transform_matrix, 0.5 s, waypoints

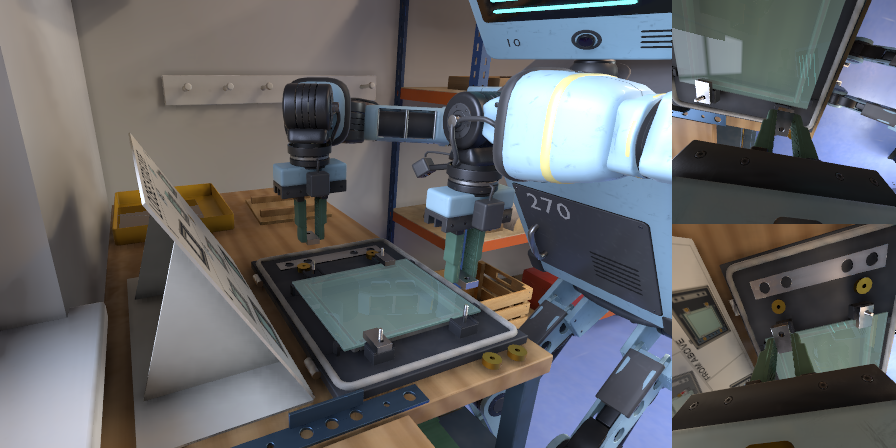R 560 -157 105, -1 0 -100, -100 1 1, 21. L 419 58 103, 1 0 -100, -100 1 -1, 21. Base. Camera 812 467 372, -41 -84 -35, -90 43 1
right matrix: -0.011 -1.000 -0.008 0.560 -1.000 0.011 -0.001 -0.157 0.001 0.008 -1.000 0.105; gripper: 0.021
left matrix: -0.005 -1.000 0.010 0.419 -1.000 0.005 0.001 0.058 -0.001 -0.010 -1.000 0.103; gripper: 0.021
base: 0.000 0.000 0.000

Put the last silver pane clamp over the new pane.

right matrix: -0.012 -1.000 -0.009 0.558 -1.000 0.012 -0.002 -0.137 0.002 0.008 -1.000 0.071; gripper: 0.000
left matrix: 0.003 -1.000 0.010 0.419 -1.000 -0.003 0.001 0.063 -0.001 -0.010 -1.000 0.071; gripper: 0.000
